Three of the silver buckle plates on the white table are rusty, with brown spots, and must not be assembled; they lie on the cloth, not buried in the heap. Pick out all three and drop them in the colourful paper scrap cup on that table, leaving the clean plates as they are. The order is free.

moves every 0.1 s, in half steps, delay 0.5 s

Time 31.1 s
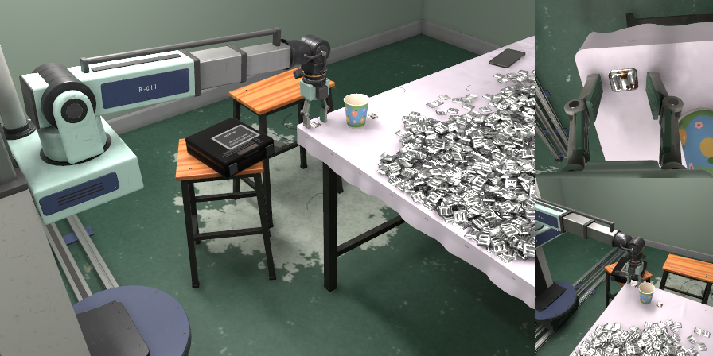C534 R521706633500600500585500552048e501647619

hold
hold
hold
R502502499500498500460
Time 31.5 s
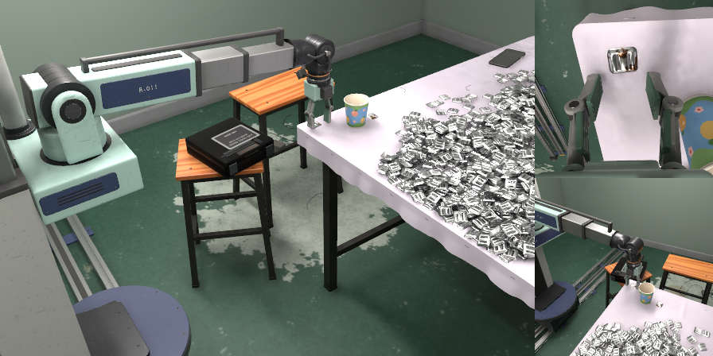C534 R524705629500600500584500554048e503645615

R503502498500494500460
R503506498500492500460
R503508498500490500468
R502510499
R501510502
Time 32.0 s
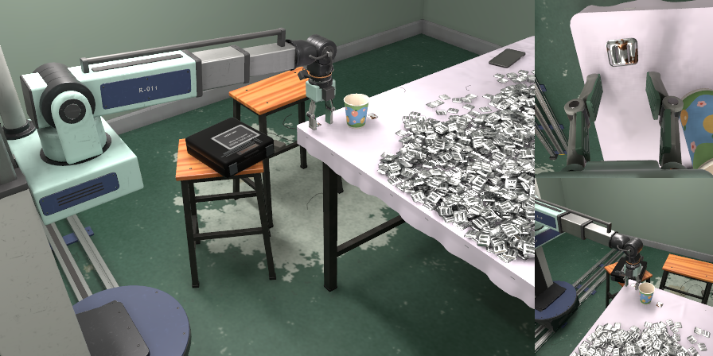C534 R525705628500600500584500554048e504645614

R498506504
R493504508500502500500
R487500517500508500500
R480500525500514500500
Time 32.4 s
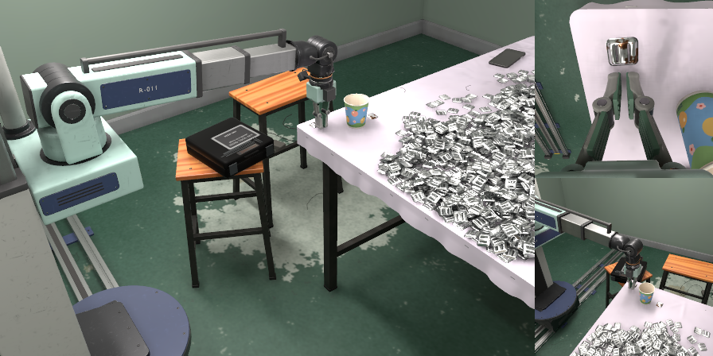C534 R525706627500600500582500557005e504646614

R478500531
R480500530
R484500525
R488500519
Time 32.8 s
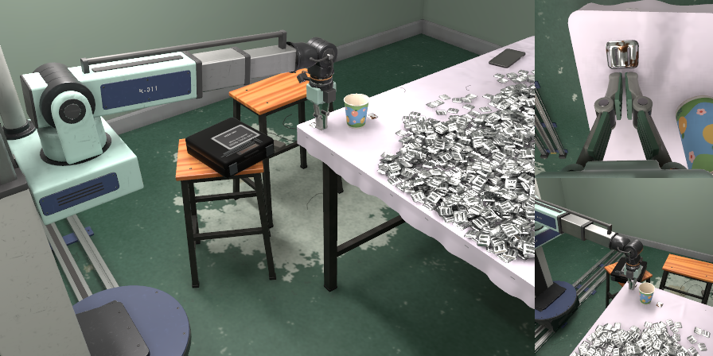C534 R525707628500600500581500559003e504647614

R492500514
R495500507500498500500
R498500504
hold
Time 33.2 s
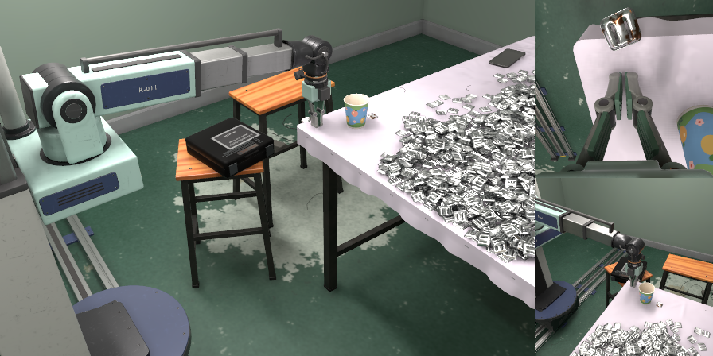C534 R522707632500600500584500554003e501647618

R500494500
R500486500500500500540
R497480506
R490478515
